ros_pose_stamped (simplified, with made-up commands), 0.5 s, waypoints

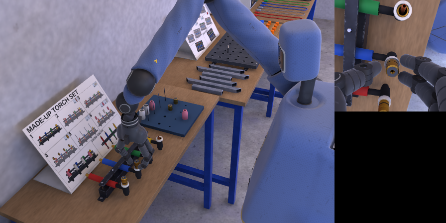R 562 214 86, 0 0 -100, -98 -20 0, 28, tips 0 -26 176, 15 25 178, -15 24 178. Base. Camera -79 963 998, 45 -68 -58, -86 -52 -5
pose: {position: {x: 0.5623, y: 0.2142, z: 0.0861}, orientation: {x: 0.775, y: -0.632, z: 0.000, w: 0.003}}
gripper: {position: 0.0275}
thumb: {thumb_x: 0.0000, thumb_y: -0.0255, thumb_z: 0.1765}
index: {index_x: 0.0152, index_y: 0.0246, index_z: 0.1779}
middle: {middle_x: -0.0152, middle_y: 0.0244, middle_z: 0.1780}
base: {forward: 0.0000, left: 0.0000, turn_left: 0.000}

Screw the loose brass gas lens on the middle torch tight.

pose: {position: {x: 0.5599, y: 0.2172, z: 0.0862}, orientation: {x: 0.985, y: -0.171, z: 0.001, w: 0.000}}
gripper: {position: 0.0272}
thumb: {thumb_x: 0.0000, thumb_y: -0.0251, thumb_z: 0.1768}
index: {index_x: 0.0152, index_y: 0.0248, index_z: 0.1779}
middle: {middle_x: -0.0152, middle_y: 0.0243, middle_z: 0.1781}
